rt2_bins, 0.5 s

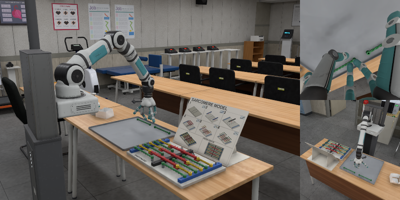R 633 209 803, 0 1 -100, 99 10 0, 19, tips 0 -18 146, 113 -37 129, 10 14 146, -10 14 146, -113 -37 129. Base. Camera -332 -1441 1404, 50 83 -24, 86 -51 -1

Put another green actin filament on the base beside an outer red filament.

0 154 208 116 134 128 128 224 128 128 128 128 128 128 128 128 128 128 128 128 128 128 128 128 128 128
